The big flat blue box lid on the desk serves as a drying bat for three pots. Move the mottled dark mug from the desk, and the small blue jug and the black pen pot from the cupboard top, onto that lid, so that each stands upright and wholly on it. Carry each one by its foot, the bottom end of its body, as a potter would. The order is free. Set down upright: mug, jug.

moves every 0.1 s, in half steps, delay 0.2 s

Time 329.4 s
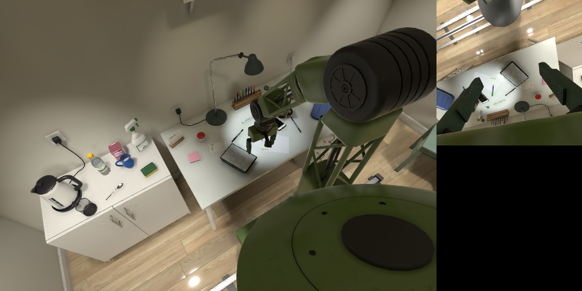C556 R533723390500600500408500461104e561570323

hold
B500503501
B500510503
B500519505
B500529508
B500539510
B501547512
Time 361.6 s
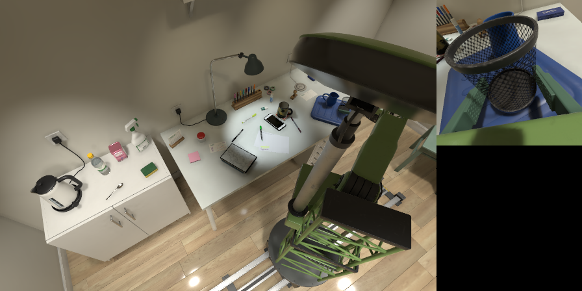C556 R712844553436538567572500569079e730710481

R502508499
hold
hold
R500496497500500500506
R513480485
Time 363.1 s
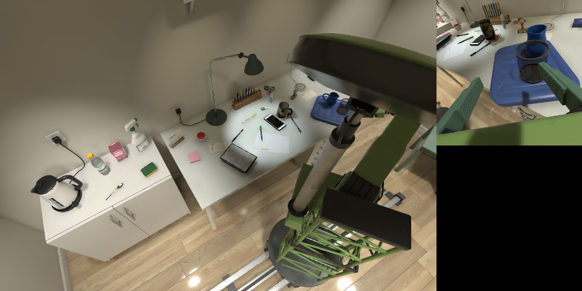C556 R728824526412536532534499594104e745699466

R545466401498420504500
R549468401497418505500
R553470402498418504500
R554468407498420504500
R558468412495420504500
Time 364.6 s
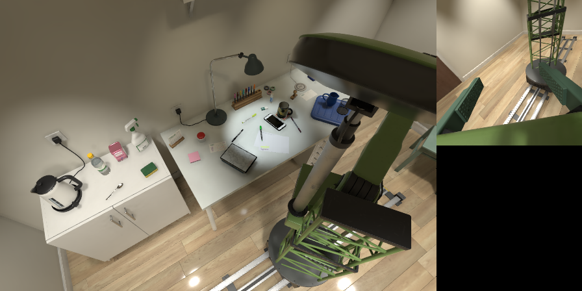C556 R761805472472527408404500529104e734696474

hold
R497502500
hold
hold
hold
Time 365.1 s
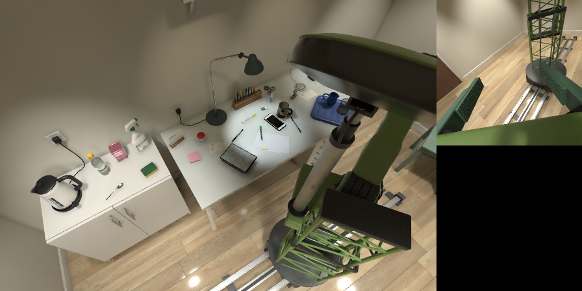C556 R761805472472527408404500529104e734696474

hold
B502499504
B505497510
B508494517
B512491523
B515488529
B518485535
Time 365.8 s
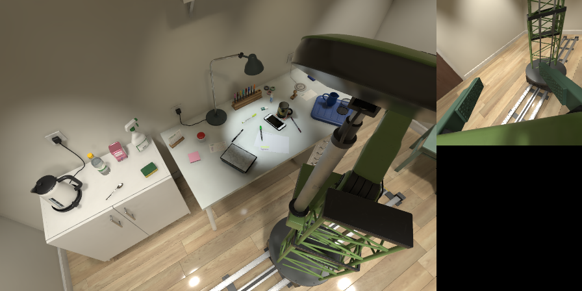C556 R759805477475527407404500526104e732696478

B522482541
B525479546
B527475551
B528470556
B531466561
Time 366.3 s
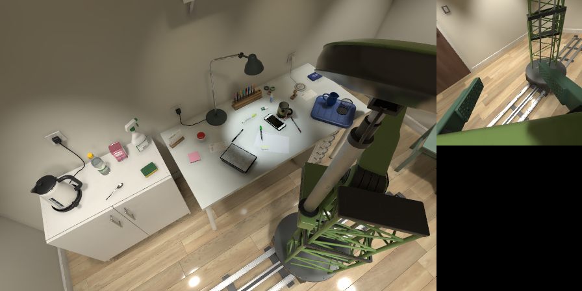C556 R749805501488527405401500512104e722696499

B533462565
B533456569
B532451572
B532447575
B530443577
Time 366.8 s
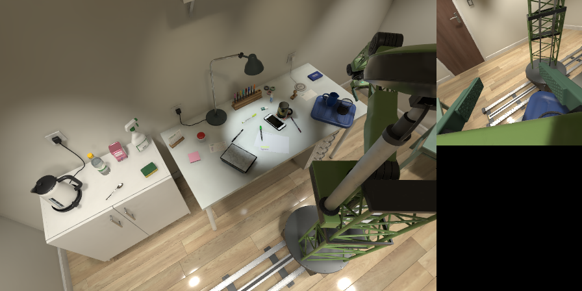C556 R730805536511527404401500489104e704696527

B527439579
B525436580
B521433580
B516432580
B512432580
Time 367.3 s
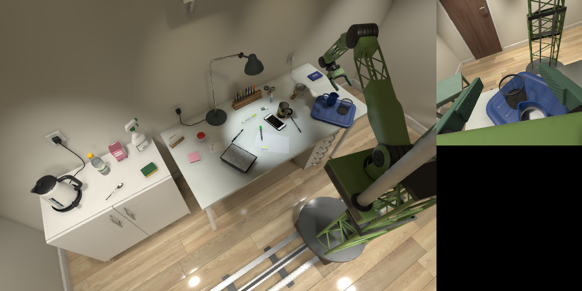C556 R706805564536527411407500463104e681696551

B509432580
B504433579
B499436576
B496439573
B493443571
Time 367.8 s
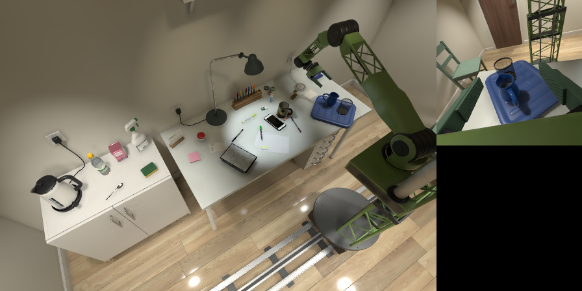C556 R676805580563527428425500434104e660696558

B490448568
B488452564
B488457559
B487462554
B487467550
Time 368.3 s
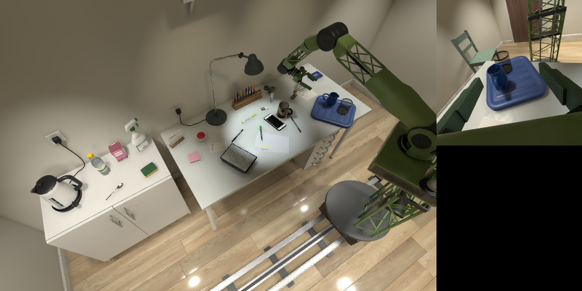C556 R654805576580527447445500416104e644696551

B487471545
B488476539
B490481533
B491485527
B493489520
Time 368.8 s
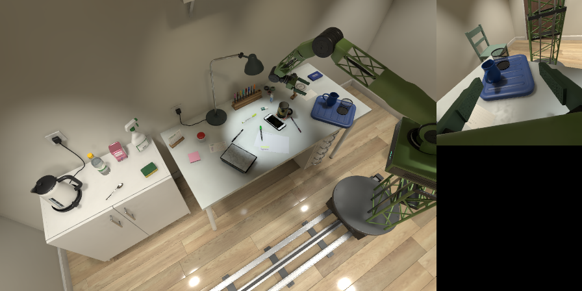C556 R641805565589527463461500408104e636696538

B495492514
B498496508
hold
hold
hold
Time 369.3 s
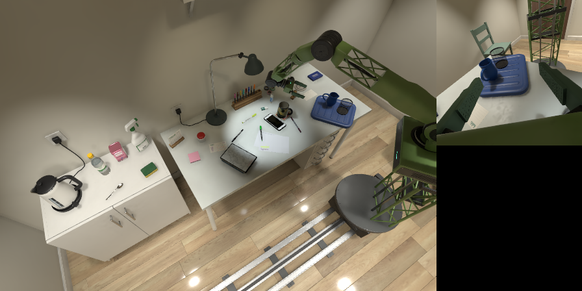C556 R636805559591527469468500405104e633696532

hold
hold
R476508496501494502500
R450516493501488504500
R422524487502482506500
R406530487502476509500
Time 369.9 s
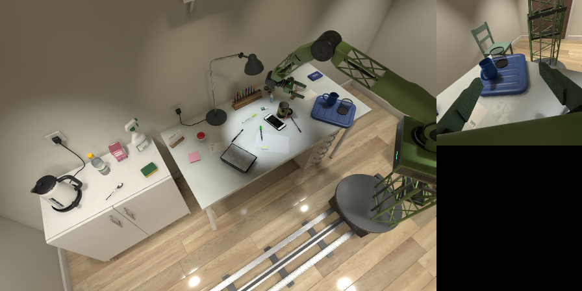C556 R634805559591528471470500405104e631697531

R393538485503472510500
R389542483503472510500
R389546483501472510500
R392550483499472511500
R408556486501474510500
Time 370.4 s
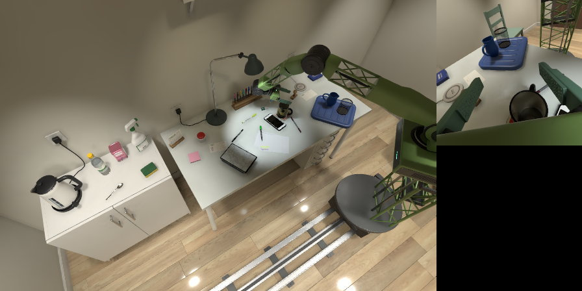C556 R608814555593536492491500400104e617709516

R429558489499476508500
R461552496499484506500
R489540499501492504500
R503524500
hold
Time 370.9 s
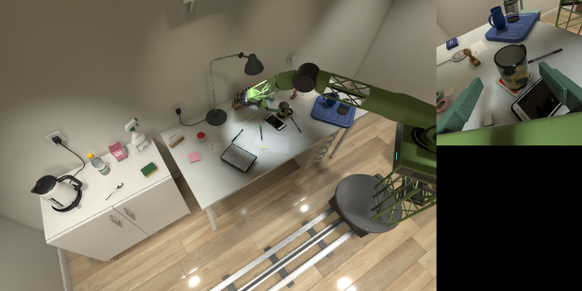C556 R586828551590543511512500401104e607726503

R501500502
hold
hold
hold
hold
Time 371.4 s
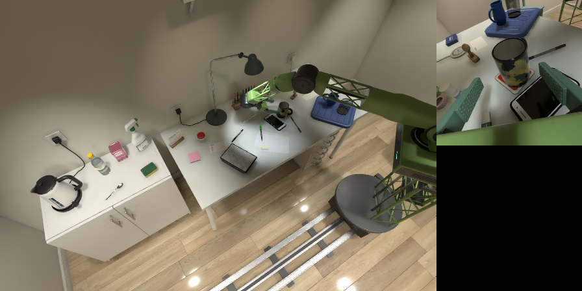C556 R586831551589544513514500401104e607727503

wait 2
R513520500500498500496
R530542498
R547562497
R557570499
R557564502
R549552503498500501491
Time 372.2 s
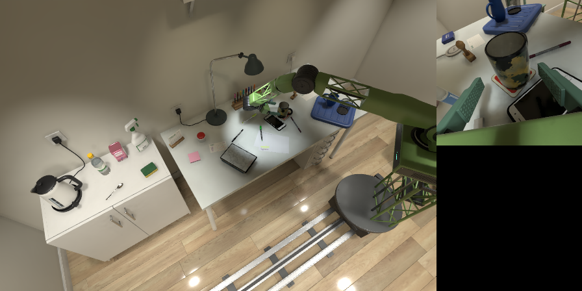C556 R591838551589544513515500401100e607729505

R541534505
R532522504500500500500
R517510502
hold
hold
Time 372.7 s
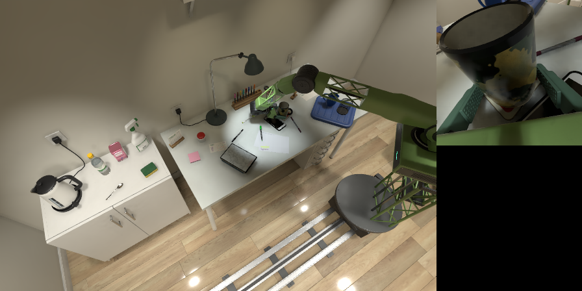C556 R605852552589544513515500401091e610732509

R500500500500500500460
R500500500500500500460
R500500500500500500460
R500500500500500500460
R500500500500500500490
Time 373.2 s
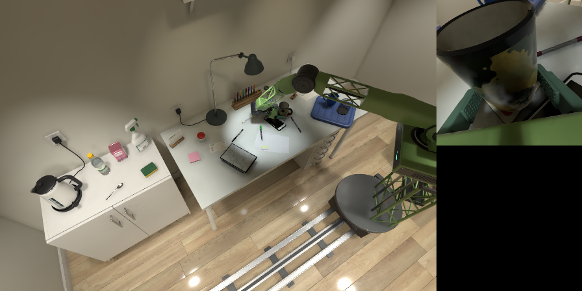C556 R606852552589544513515500401088e610732509

R500500500500500500490
R500500500500500500490
hold
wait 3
R500478500
R500454500
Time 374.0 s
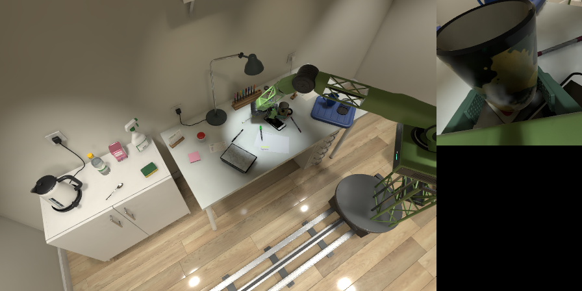C556 R606852552589544513515500401078e610732509

R507438499
R518440500500498500500
R543456501500494500500
R568476500502490499500
R592490501500488497500
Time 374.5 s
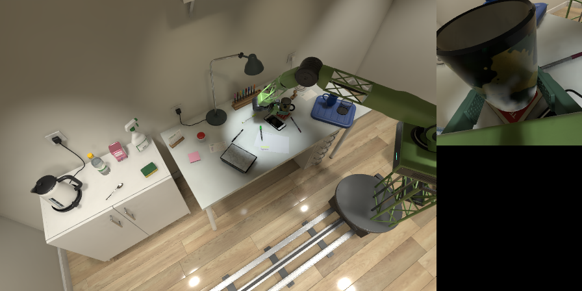C556 R609840552588545515516500401078e611720509

R611490501499488498500
R619486502500490500500
R621482501500490500500
R619480499499490498500
R619476499499492498500
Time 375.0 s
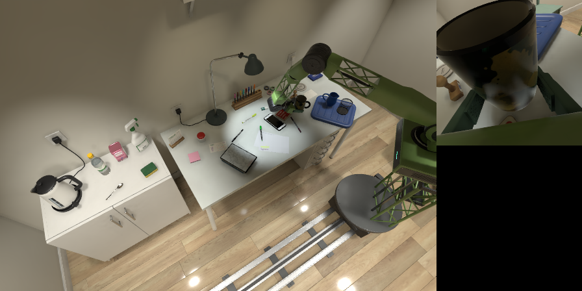C556 R637837553586544524527501404078e617702513

R621480501500492497500
R621484501502492499500
R611498499500494500500
R597514500499494498500
R568542500
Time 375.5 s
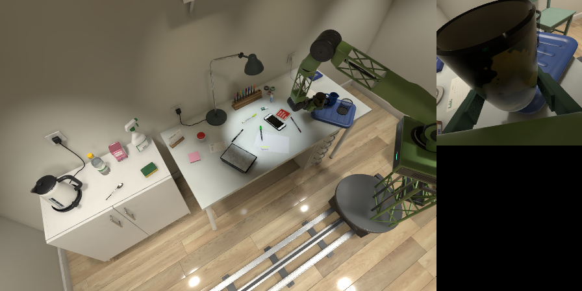C556 R667832552584544531535500406078e627690522

R541562499502498499500
R518562500
R506550501
R502532499
R500518500500500500515
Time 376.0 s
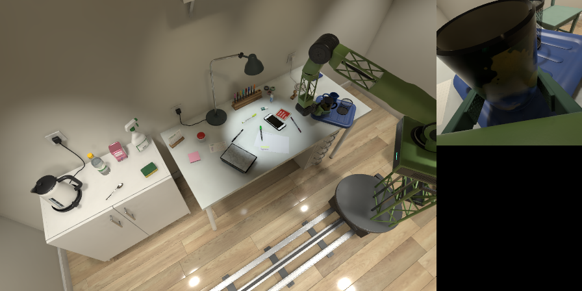C556 R683845552583544534538500407078e630700531

R500508500
hold
hold
R497496500500500500506
R482482494
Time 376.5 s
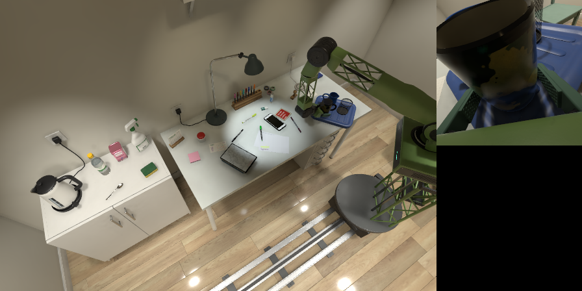C556 R684849552583544534538500407093e630705532

R464464485
R448442478
R439426473500500500505
R439410473
R441402476
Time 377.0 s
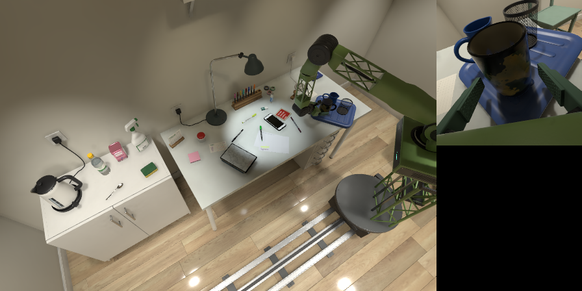C556 R675839549583544534538500407101e627698525

R449406480
R456418482
R466440487
R477458491
R489478496
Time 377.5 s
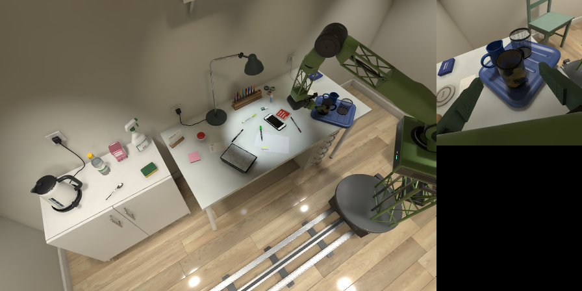C556 R661817543583544534538500407104e626675510

hold
hold
hold
hold
hold
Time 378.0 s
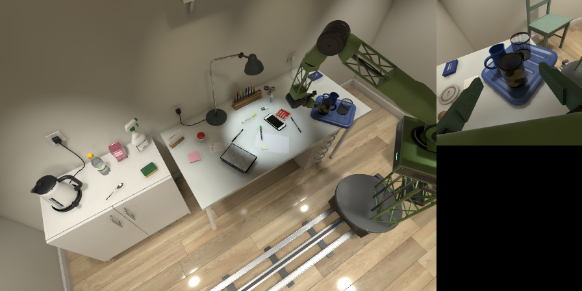C556 R658811542583544534538500407104e627670507

hold
hold
hold
hold
hold
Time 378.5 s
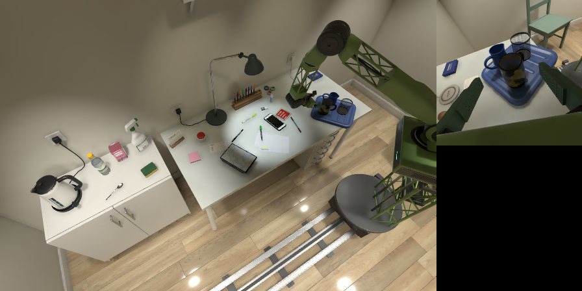C556 R658811542583544534538500407104e626670507

done
